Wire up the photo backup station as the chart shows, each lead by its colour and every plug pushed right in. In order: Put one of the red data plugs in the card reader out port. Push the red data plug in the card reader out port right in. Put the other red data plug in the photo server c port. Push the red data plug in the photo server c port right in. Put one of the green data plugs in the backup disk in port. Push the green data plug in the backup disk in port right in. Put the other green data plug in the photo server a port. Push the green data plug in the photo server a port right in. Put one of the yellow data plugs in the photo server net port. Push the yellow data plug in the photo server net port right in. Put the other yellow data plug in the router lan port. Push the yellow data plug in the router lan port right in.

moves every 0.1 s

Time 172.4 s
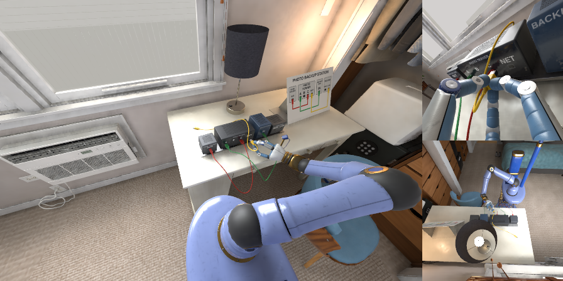C549 R558647373421506562531590531003t500487645i503502641m490507644e600580282

R497508507
R496508507
R497506505
hold
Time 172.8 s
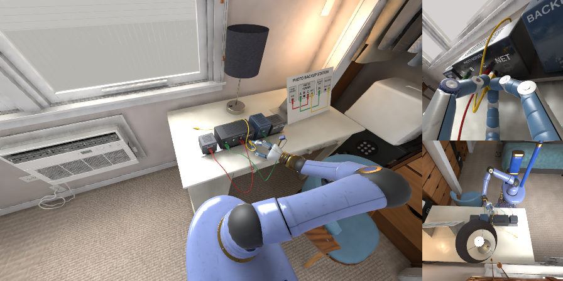C549 R557650375421505562530590531003t500487645i503502641m490507644e601584284

Rt499514492
Rt499514492
Rt499514492
Rt499514492
R500499501t499514492
Rt499514492i496496497
Rt499514492
Rt499514492
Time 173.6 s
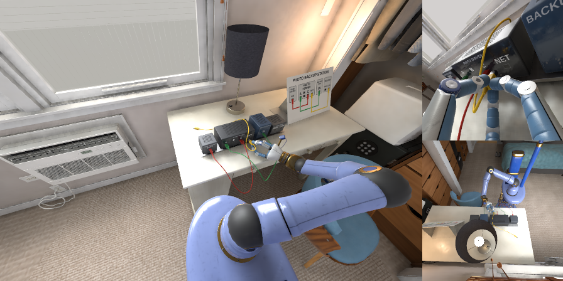C549 R557649376421505562531590531003t500487645i503502641m490507644e601584284

Rt499514492
Rt499514492i496497497m516486487
R502502502501503500500t499514492
R506505504502508499500t499514491
R506505505502509499500t499514491
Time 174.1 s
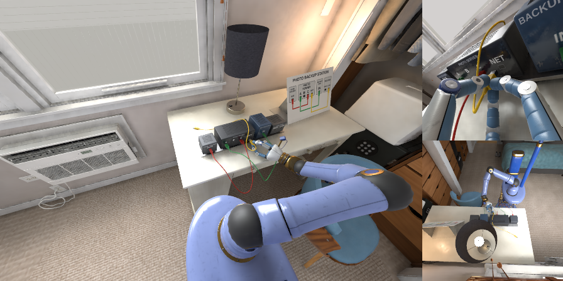C549 R559651377426505567533589530003t500487644i503502641m490507644e602585283

R502503506501506499500t499514492
R500501505t499514492
Rt499514492
R500500500t499514492
Rt499514492
Rt499514492
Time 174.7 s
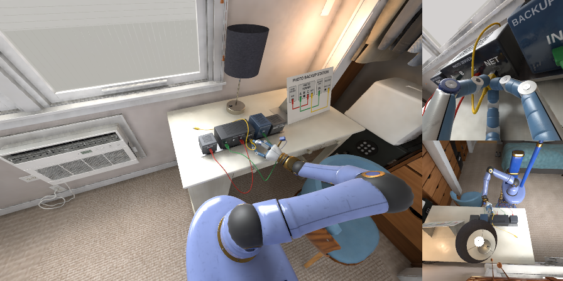C549 R559651379428505570535589530003t500487644i503502641m490507644e603586282

R499500501t499514492
R498500504499501500500t499514492i496497498
R498500505t499514492
R498500505t499514492
